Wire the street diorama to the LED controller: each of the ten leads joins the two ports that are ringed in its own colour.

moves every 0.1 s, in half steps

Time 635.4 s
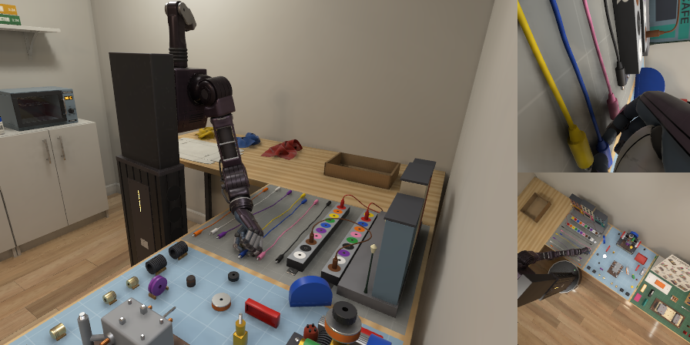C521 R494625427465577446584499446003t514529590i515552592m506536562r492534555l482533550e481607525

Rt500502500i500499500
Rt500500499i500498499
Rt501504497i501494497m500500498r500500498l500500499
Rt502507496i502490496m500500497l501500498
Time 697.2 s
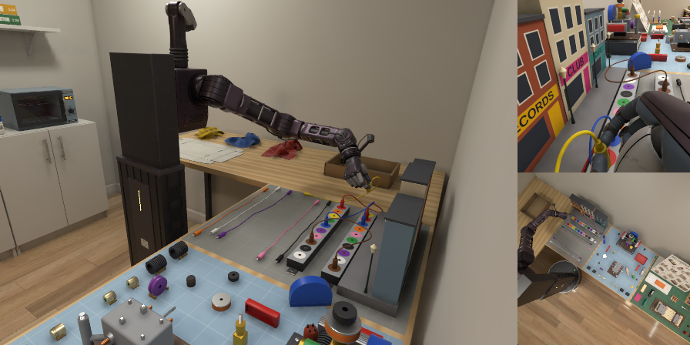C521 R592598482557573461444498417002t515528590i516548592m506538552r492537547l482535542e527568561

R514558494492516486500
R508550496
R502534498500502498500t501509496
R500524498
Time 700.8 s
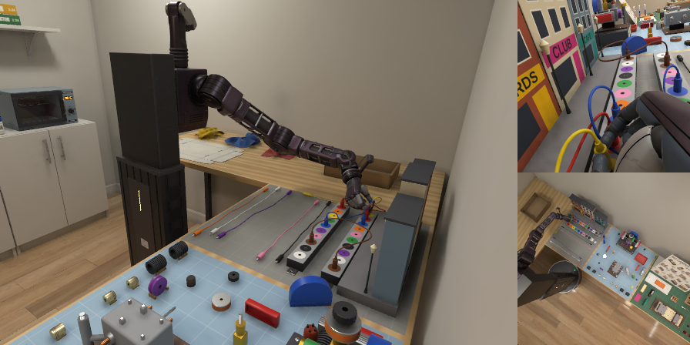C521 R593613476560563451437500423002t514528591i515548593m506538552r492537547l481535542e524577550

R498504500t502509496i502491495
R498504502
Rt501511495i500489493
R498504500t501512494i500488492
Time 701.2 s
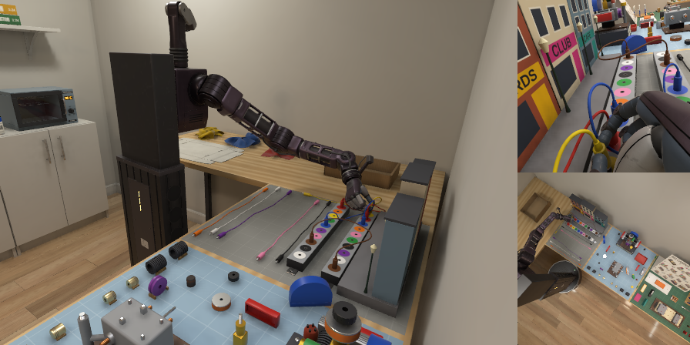C521 R593614476560563451437500423002t515528591i519547592m506538552r492537547l481535542e524578550

R498504498t501514493i499487492
R498504498t502515492i497488492
Rt503517491i500485489
Rt504517490i502483487
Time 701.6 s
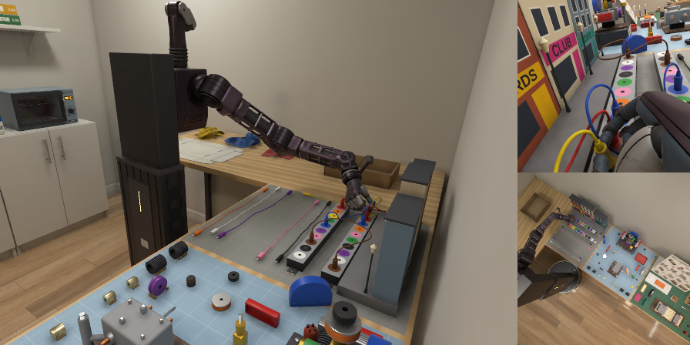C521 R593614476560563451437500423002t514529590i516548593m506538552r492537547l481535542e524578550

Rt503518490
hold
hold
hold
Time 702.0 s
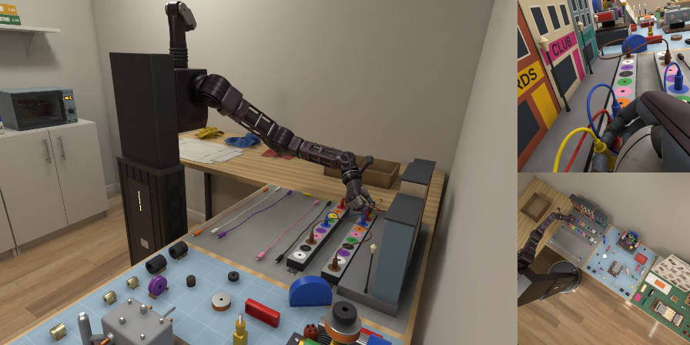C521 R593614475560563451437500423002t514529591i516547593m506538552r492537547l481535542e524578550

R498500502
R498498502
R498492500e504492506
R496486498
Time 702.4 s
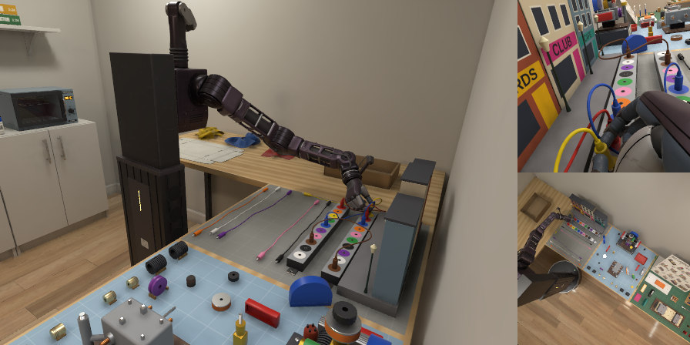C521 R593613475560563451437500423002t514529590i516547593m506538552r492537547l481535542e524577550

R496486500t502514493i502487491
R498490500t502509496i502491495
hold
R498496500
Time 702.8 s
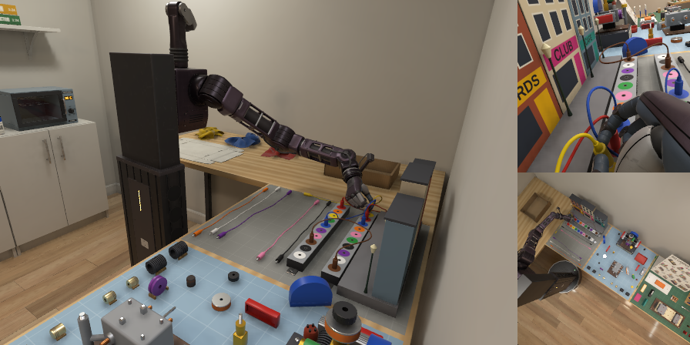C521 R593612475560563451437500423001t513529590i518547593m506538552r492537547l482535542e525576551

hold
hold
hold
hold
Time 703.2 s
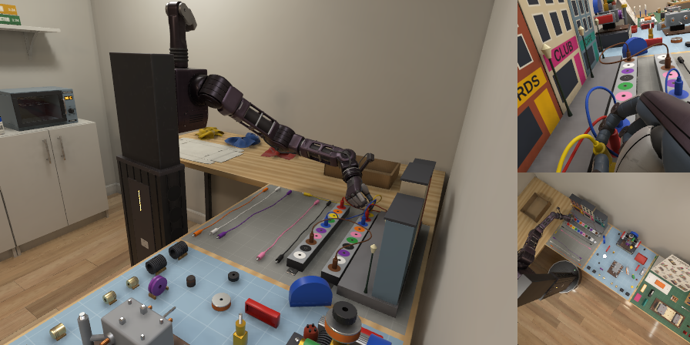C521 R593611475560563451437500423001t513529590i519547593m506538552r492537547l482535542e525576551

hold
R498498502502500496500
R498498502506498492500
R498498504512498488500
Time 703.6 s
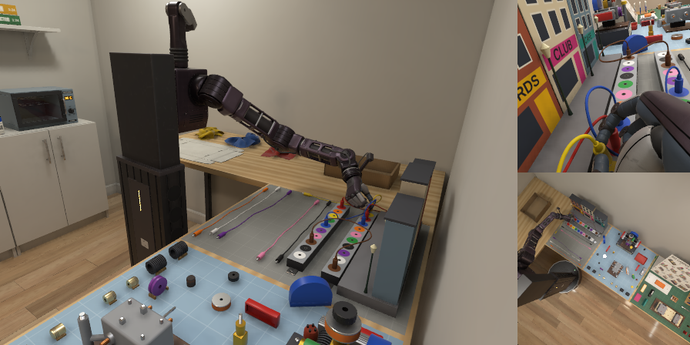C521 R593611475561563452437502422001t513529590i519547593m506538552r492537547l482535542e525576552

R496498506516498487500
R496498506516498489500
R498500504512498492500
R498500502
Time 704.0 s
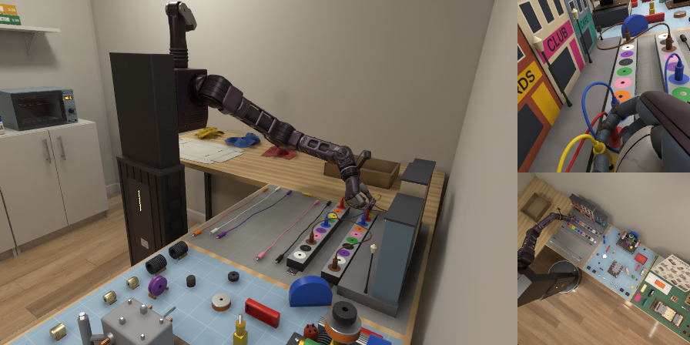C521 R593612477567562460439517422001t513529590i519547593m506538552r492537547l481535542e526574555

hold
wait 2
R498500502
R498502502
hold
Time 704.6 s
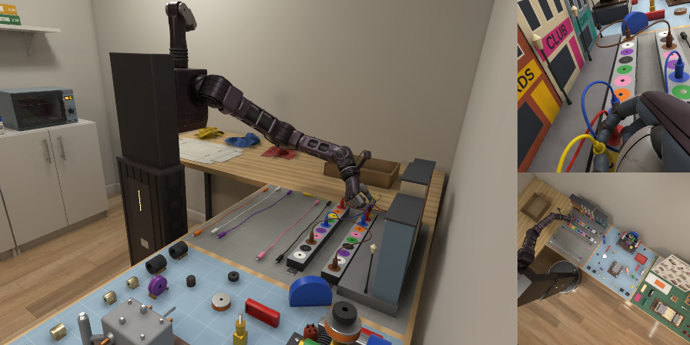C521 R593612477568562461439517422001t513529590i519547593m506538552r492537547l481535542e526574555

R498502500
R498504500
hold
R498502502
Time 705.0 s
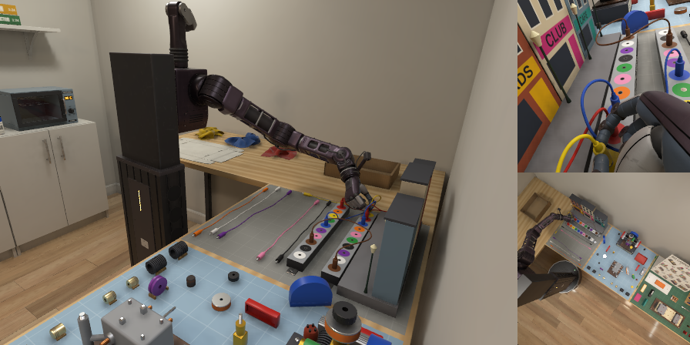C521 R593613477567562461439517422001t513529590i519547593m506538552r492537547l481535542e525574555

R498502500
R496502500500500498500
R496502498
R498502500
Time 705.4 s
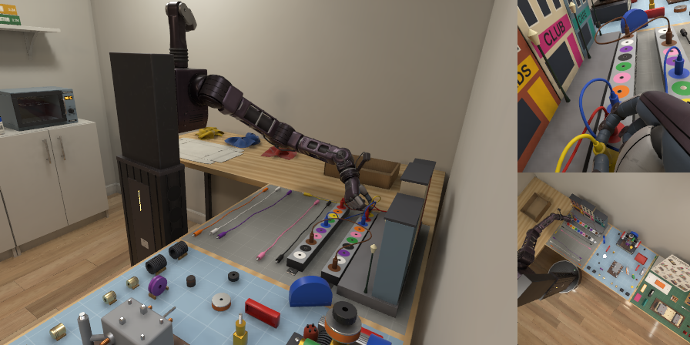C521 R593613477568562461439517423001t513529590i519547593m506538552r492537547l481535542e525574555

hold
hold
R498498500t503511495i499489493m500500501
R498496500t503513494i499487492
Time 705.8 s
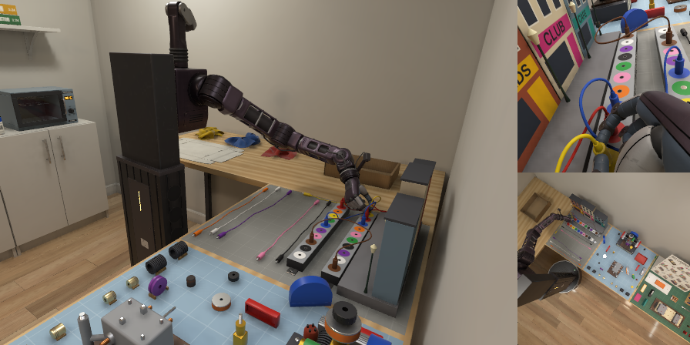C521 R593613477568562460439517423001t513529590i518548593m506538552r492537547l481535542e525575555

R498496498t503514493i501485490
Rt504516491i504483488
R498500498t503515492i503484489
R498502500t503510495i503488493m500500499
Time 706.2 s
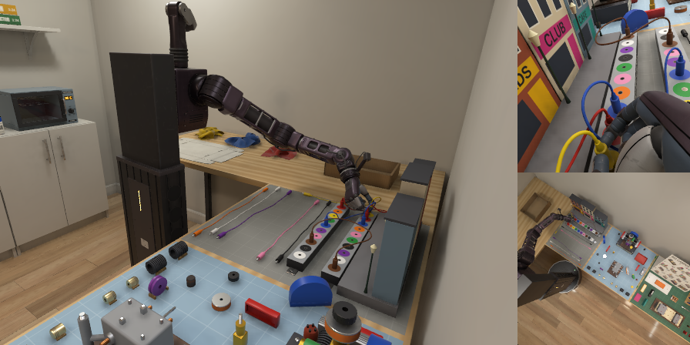C521 R593613476568562461439517423002t513529590i515548593m506538553r492537547l481535542e525574554

R498504500t502509496i502490494
R498506500t503511495i503488493
R500506502t502513494i503487491
R500506502t502514493i503485490
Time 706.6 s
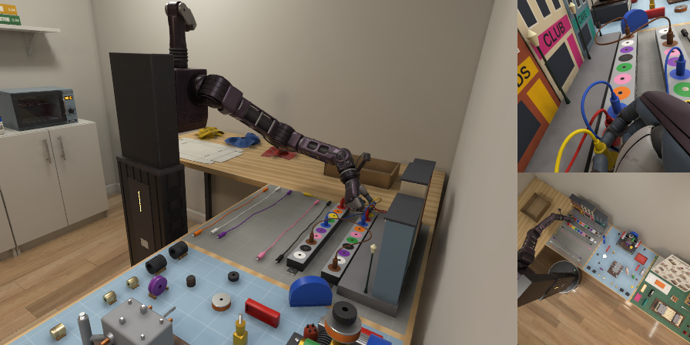C521 R593613476568562460439517423002t514529590i515548593m506538552r492537547l481535542e525575554

Rt503516492i504484489
R498506504t503517491i504483488
Rt503518490i504482487
hold
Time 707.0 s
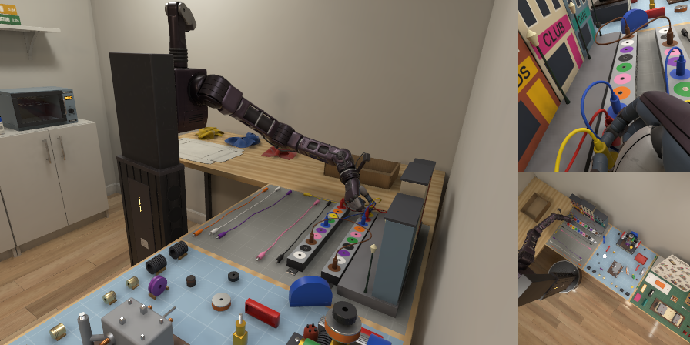C521 R593614476568562460439517423002t515529590i515548593m506538552r492537547l481535542e525575554

hold
R500504504500500502500
R498502506498500504500
R498500506494500504500
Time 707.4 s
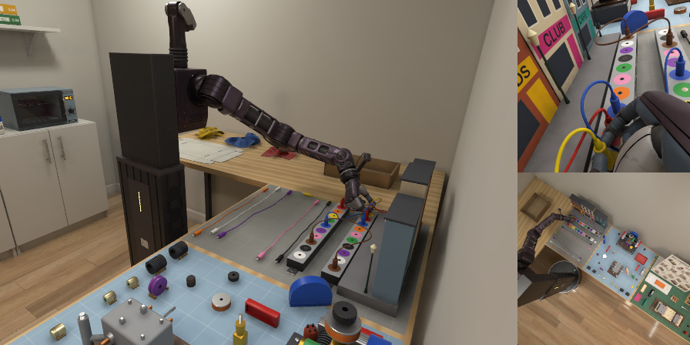C521 R593614476567562460439517423002t515529590i516548593m506538552r492537547l481535542e525575554

R496500506492500506500
R496496506492500508500
R498494506490500508500
R500492502488500510500
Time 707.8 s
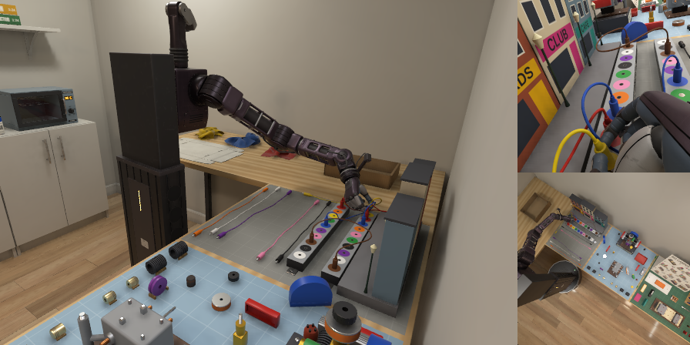C521 R593613477564563456438508422001t514529590i516547593m506538552r492537547l481535542e524576554

R500492498486500510500t502513493i503486491
R500494496492500506500t502509496i502491494
hold
Rt501509496
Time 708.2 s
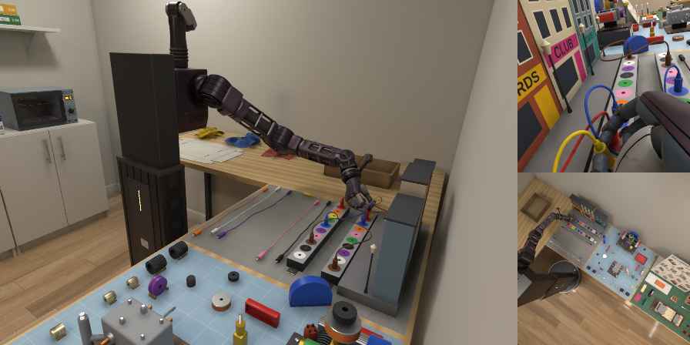C521 R593612476561563452438500422001t514529590i518547593m506538552r492537547l482535542e524577552

hold
hold
hold
hold
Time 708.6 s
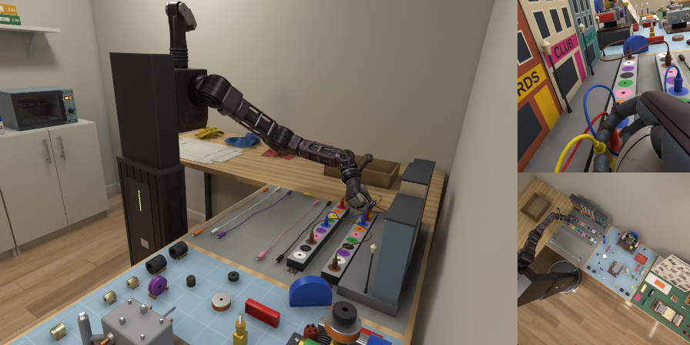C521 R593612476561563452438500422001t513529590i519547593m506538552r492537547l482535542e524577552

hold
hold
R500498500506500494500
R500500500512500488500e508484508
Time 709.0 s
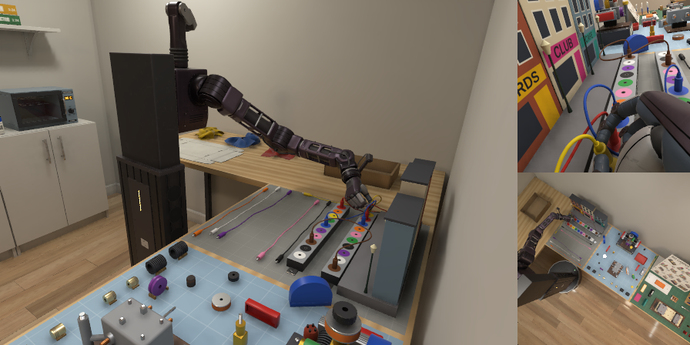C521 R593612476562563453438503422001t513529590i519547593m506538552r492537547l482535542e524577552

R500502500510498492500
R498504500
R498502500502500500500
hold
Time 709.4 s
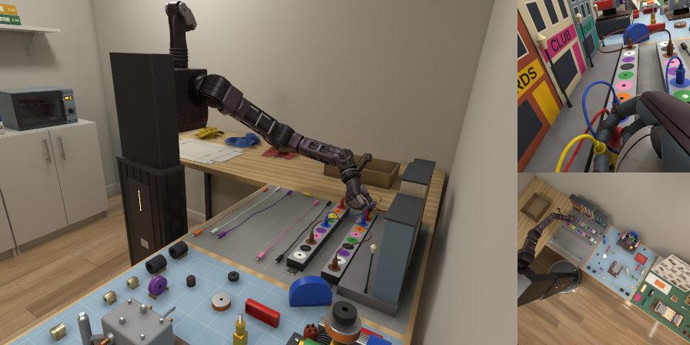C521 R593613476564563456438508422001t513529590i519547593m506538552r492537547l481535542e525575553

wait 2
R498500500
hold
R498502500
hold
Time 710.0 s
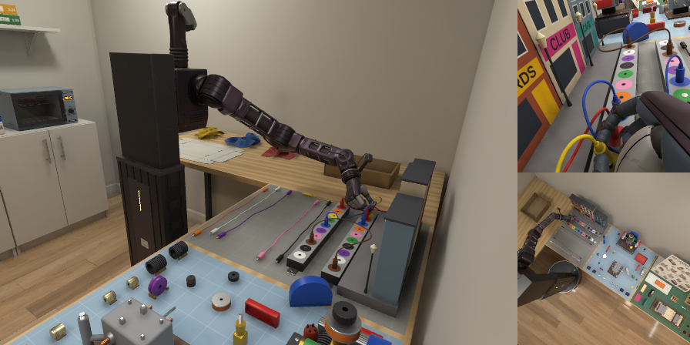C521 R594614476564563456438509422001t513529590i519547593m506538552r492537547l481535542e525575553

R498502502
R498502502
R498504500
R498504500
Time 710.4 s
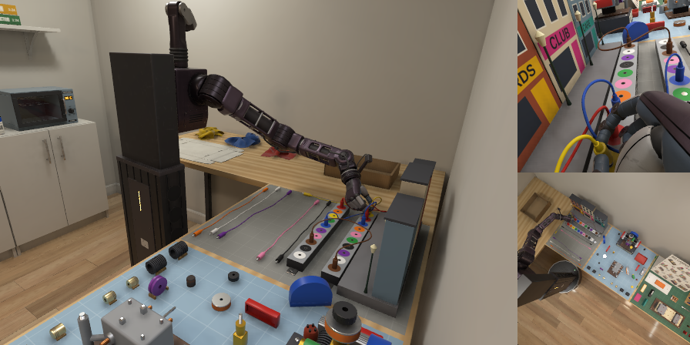C521 R594614476564563456438509422001t513529590i519547593m506538552r492537547l481535542e525576553

R498504500t503510495i499489493
Rt503512494i499488492
R500504500t503514493i501486491
Rt503515492i503484489
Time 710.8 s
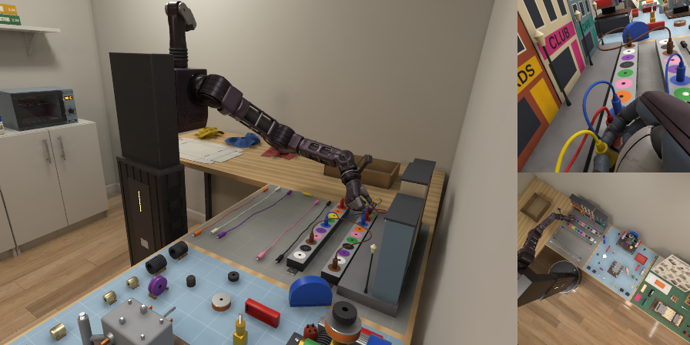C521 R594614476564563456438509422002t513529590i515548593m506538552r492537547l481535542e525576552

Rt503517491i504482488
Rt503518490i504482487
hold
hold
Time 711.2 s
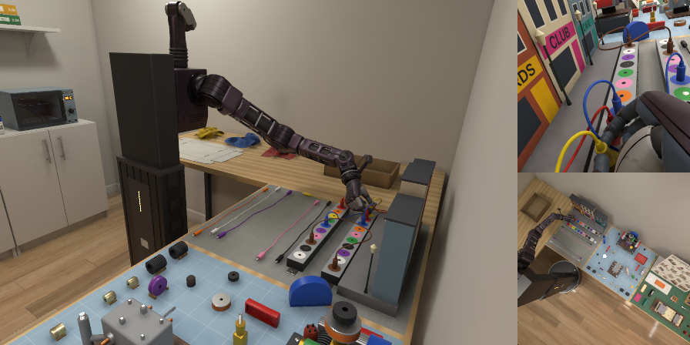C521 R594614476564563456438508422001t513529590i516548593m506538552r492537547l481535542e525576552

R498504504498500500500
R498506504496500502500t504516491i504482488
R498508504
R500508506498500502500
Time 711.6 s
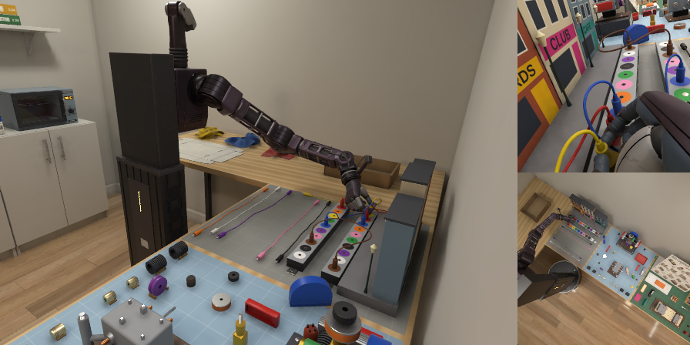C521 R594614476564562455438506422001t513529590i515548593m506538552r492537547l481535542e524577551

R500508506
hold
hold
R500504504t503516492i504483489m500500501
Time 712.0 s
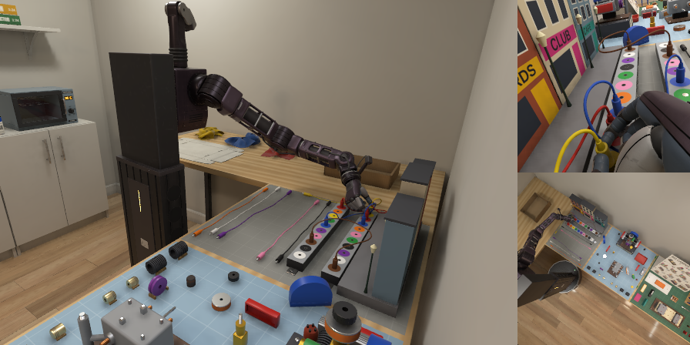C521 R594615476563562454438505422001t513529590i515548593m506538552r492537547l481535542e524577551

R498500502502498502500t503512494i503488492m500500503r500499501l500500501
R498500502502494504500t502503498i501498496m500498506r500498505l501498504
R498498502504490506500t501497500i500505498m500499506r500497506l501498507
R496496500508482512500t501495501i500505499m500500505r500498506
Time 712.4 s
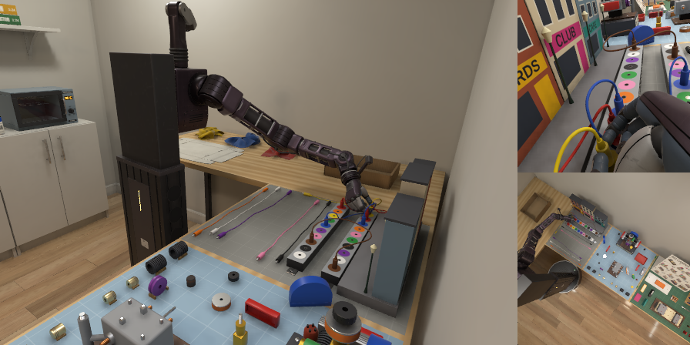C521 R594615476563566459442505419003t514528590i515551591m506536558r492534552l482533547e525576552

R496492498511476518500i499505500m500500505l500500504
R496490496511472522500l500500503
R496492494509472522500i499503500r500500501
R496494496509470522500i499503501r500500501
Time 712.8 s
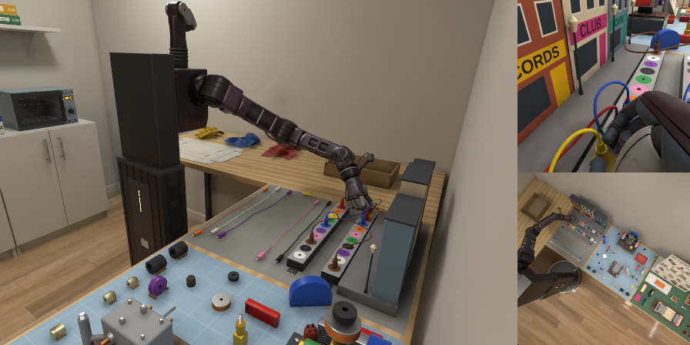C521 R593614477558578477459503409008t515525591i515553591m506536562r492533555l482533551e528570555

R498492494507470522500t500501500l500500499
R498492492505470524500l500500499e520466489
R498494492505470526500i499504501
R500494494505470526500
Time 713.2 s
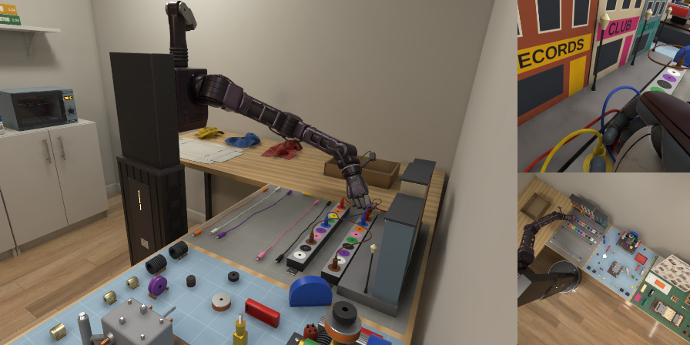C521 R592613477548587490476502403007t515525591i515553591m506536562r492533555l482533550e531564554

R500492496503470526500i499504501
R500492496501470524500
R500492498501470524500
R500492500499470526500i500501501
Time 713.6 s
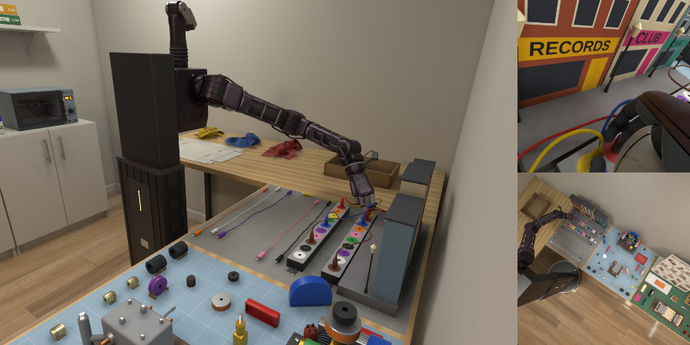C521 R592612476532595500497501400008t515525591i514556592m506536562r492533555l482533550e534560550

R498492500497472524500
R498494500497478518500i500499500
R498496502498486512500
Ri500499500
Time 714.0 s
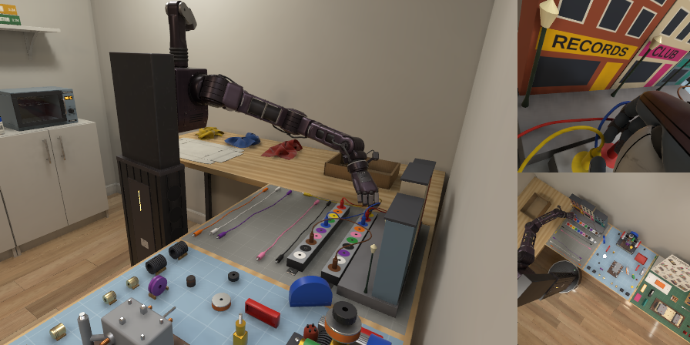C521 R592611476518598502513500401008t515525591i514556592m506536562r492533555l482533550e534559548

R498498500500498502500i500499500
Ri500499500
Ri500498500
Ri500499499
R502500502i500499499
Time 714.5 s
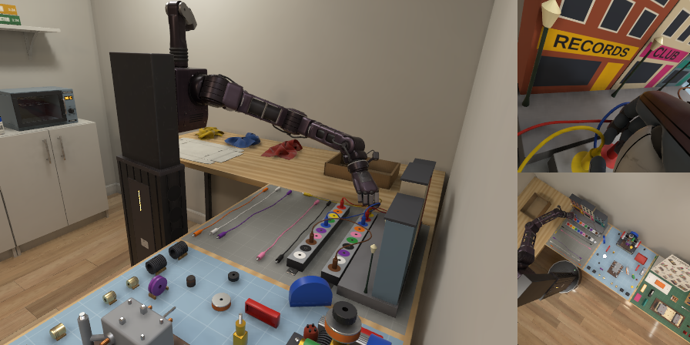C521 R592611476517598502513500401007t515526591i515554592m506536562r492533555l482533550e535559548

R504502502
hold
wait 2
Rt500504499i501495500
R500498502
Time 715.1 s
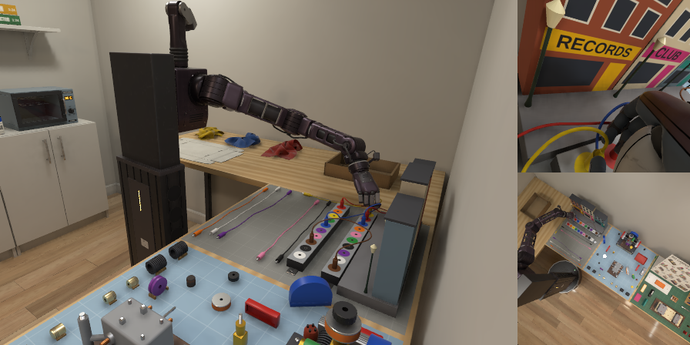C521 R593612476517598502513500401006t515526591i515552591m506536562r492533555l482533550e535559548

Rt500503500
R498498500t500502500i500495500
Rt500502500
Rt500503500i501495500
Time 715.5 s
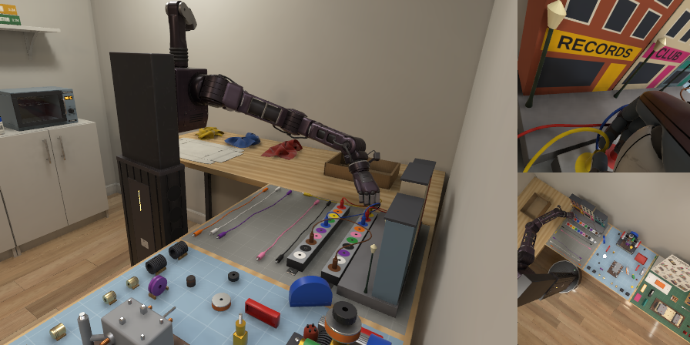C521 R593612476517598502513500401000t515530590i516546592m506536562r492533555l482533550e535559548

Rt500504500
Rt500501499i500498499
Rt500505497i500494497m500500498r500501499l500500498
Rt500508496i501491495m500500497r500500497l501500498
Rt501509496
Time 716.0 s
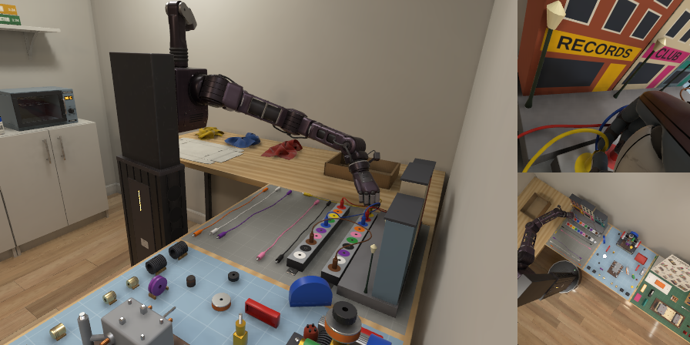C521 R593612476517598502513500401000t515530591i516545592m506536561r492534554l482533549e535559547

Rm500500497r500500498l501500498
Rm500500497r500500498
Rr500500498l500500498
Rm500500497r500500498l500500498
hold
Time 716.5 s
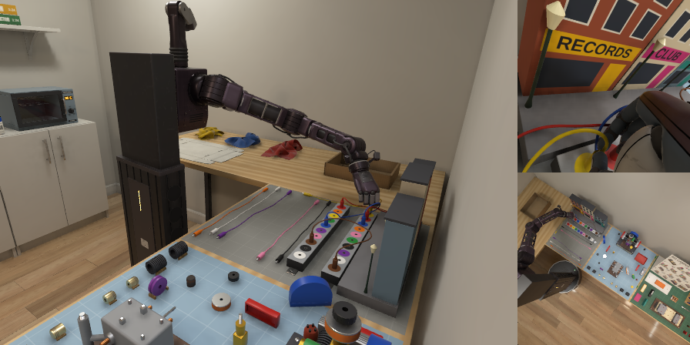C521 R593611476517598502513500401000t515530591i516545592m506536557r492533551l482533546e535559547

Rm500500497r500500498l500500498
R496502502
R494504502
R494510502m500501499r500501499l500501499
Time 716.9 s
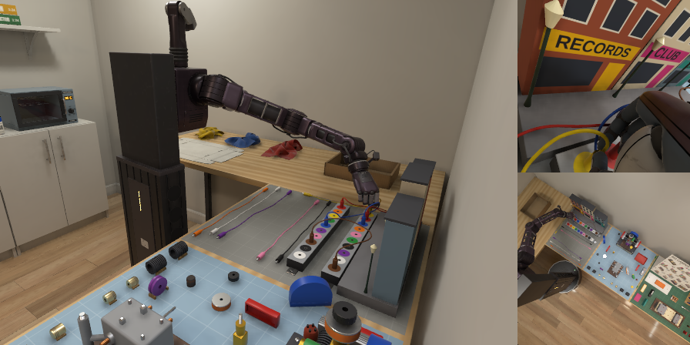C521 R592612476517598502513500401000t515530591i516545592m506536554r492533549l482533544e535559548

R496518502
R500526502
R502526500
R500524502r499501499l500501499
